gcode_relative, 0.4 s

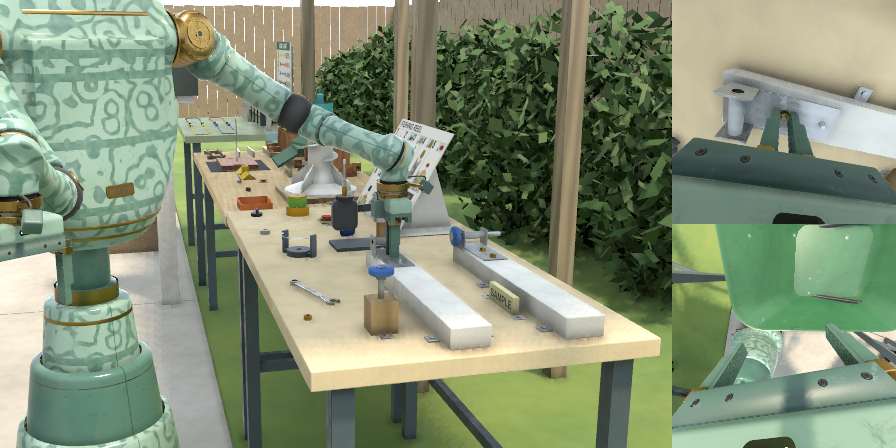R 429 -339 155, 0 0 -100, 0 -100 0, 110. L 384 515 57, 0 1 -100, 84 -54 -1, 13. Base. Camera 1473 -839 511, -66 72 -22, 73 68 0

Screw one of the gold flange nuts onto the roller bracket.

T2 G91 G1 X0.8 Y-0.7 Z-1.3 A-0.4 B0.4 C-45.5 S9.7
